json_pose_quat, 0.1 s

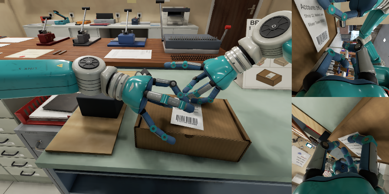R 513 14 846, -2 69 -72, -100 -3 -1, 10, tips 0 -12 123, 32 0 119, 0 12 123, -95 0 108. L 405 22 867, 3 -97 -24, 66 -16 74, 72, tips 0 16 123, -17 0 87, 0 -69 123, -53 0 123. Base. Head 17 33. Camera 160 26 1049, 80 24 -55, 29 -96 0
{"right": {"position": [0.513, 0.014, 0.846], "rotation": [0.262, -0.668, 0.644, 0.265], "gripper": 0.010, "thumb": [0.000, -0.012, 0.123], "index": [0.032, 0.000, 0.119], "middle": [0.000, 0.012, 0.123], "ring": [-0.095, 0.000, 0.108]}, "left": {"position": [0.405, 0.022, 0.867], "rotation": [0.582, 0.733, 0.284, -0.207], "gripper": 0.072, "thumb": [0.000, 0.016, 0.123], "index": [-0.017, 0.000, 0.087], "middle": [0.000, -0.069, 0.123], "ring": [-0.053, 0.000, 0.123]}, "base": [0.000, 0.000, 0.000], "head": [0.297, 0.581]}

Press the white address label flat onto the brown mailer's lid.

{"right": {"position": [0.512, 0.014, 0.836], "rotation": [0.264, -0.664, 0.643, 0.274], "index": [0.050, 0.000, 0.121], "middle": [0.000, 0.011, 0.124], "ring": [-0.095, 0.000, 0.109]}, "left": {"position": [0.405, 0.025, 0.881], "rotation": [0.580, 0.755, 0.257, -0.163], "middle": [0.000, -0.069, 0.124]}}
